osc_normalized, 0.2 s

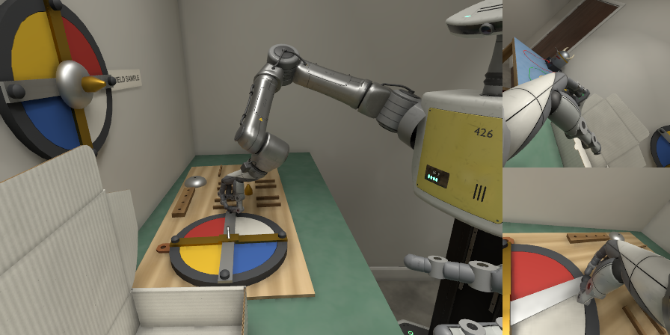R 606 -304 45, 23 8 -97, 47 -88 4, 7, tips 17 34 122, 19 66 124, 7 48 72, -11 45 64. L 538 297 250, 81 -59 2, -58 -81 -9, 104, tips 9 10 133, 25 -112 135, 6 -113 135, -11 -113 131. Base. Camera 747 447 452, -26 -90 -34, -96 29 -4

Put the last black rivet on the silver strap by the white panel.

[-0.002, 0.000, -0.017, 0.000, 0.000, 0.000, 1.00, 0.000, 0.000, 0.000, 0.000, 0.000, 0.000, 0.000, 0.000, 0.000, 0.000, 0.000, 0.000, 0.000, 0.000, 0.000, 0.000, 0.000, 0.000, -1.00, 0.000, 0.000, 0.000, 0.000, 0.000, 0.000, 0.000, 0.000, 0.000, 0.000, 0.000, 0.000, 0.000, 0.000, 0.000]
